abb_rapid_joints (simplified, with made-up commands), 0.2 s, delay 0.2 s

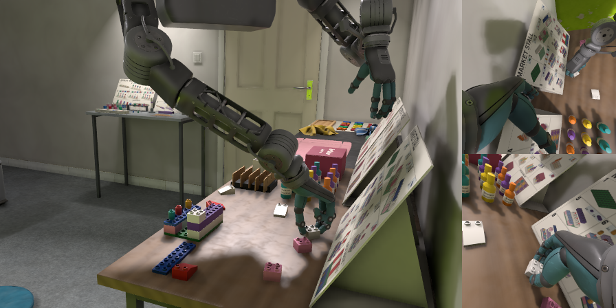R joints 41 5 -91 54 84 -30 -53, 403 110 23, 0 1 -100, 1 100 1, 28, tips 15 23 125, 24 66 126, 6 66 126, -10 40 66. L joints -18 53 3 139 47 -97 36, 302 305 308, -46 0 -89, -89 0 46, 96, tips 15 12 123, 21 -106 124, 4 -106 125, -13 -107 122. Torso joints 563. Base. Camera 1121 -364 390, -91 34 -22, 34 94 2
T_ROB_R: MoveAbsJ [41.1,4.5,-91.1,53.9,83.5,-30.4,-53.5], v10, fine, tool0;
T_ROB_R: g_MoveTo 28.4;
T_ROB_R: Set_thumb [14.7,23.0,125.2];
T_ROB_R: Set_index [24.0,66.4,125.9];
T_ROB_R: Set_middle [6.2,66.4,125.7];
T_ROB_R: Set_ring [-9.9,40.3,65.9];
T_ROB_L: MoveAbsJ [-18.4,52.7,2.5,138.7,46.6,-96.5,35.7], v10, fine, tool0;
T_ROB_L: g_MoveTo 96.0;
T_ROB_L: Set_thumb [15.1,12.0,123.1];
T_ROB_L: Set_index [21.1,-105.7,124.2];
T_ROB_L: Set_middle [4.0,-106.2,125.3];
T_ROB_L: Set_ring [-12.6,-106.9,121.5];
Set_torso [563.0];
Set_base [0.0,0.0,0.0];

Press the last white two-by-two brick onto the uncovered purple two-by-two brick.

T_ROB_R: MoveAbsJ [42.1,5.9,-91.7,57.0,81.6,-30.8,-50.2], v80, fine, tool0;
T_ROB_R: g_MoveTo 10.9;
T_ROB_R: Set_thumb [18.1,58.1,111.6];
T_ROB_R: Set_index [22.0,51.4,120.4];
T_ROB_R: Set_middle [5.5,52.4,119.2];
T_ROB_R: Set_ring [-9.9,40.4,61.7];
T_ROB_L: MoveAbsJ [-18.3,52.7,2.5,138.7,46.6,-96.5,35.7], v10, fine, tool0;
Set_base [-0.1,0.0,0.0];
